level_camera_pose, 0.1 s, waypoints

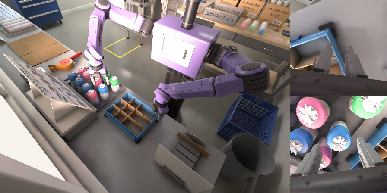R -252 654 645, 0 100 0, 100 0 9, 75. L 113 708 440, 0 100 0, 35 0 -94, 30. Base. Camera 808, 4 77 63, 100 -5 0
R437664411500600500600500509075 L528677360500600500535500406030 B500500500

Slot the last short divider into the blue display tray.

R437663411500600500600500509075 L536677355500600500524500403030
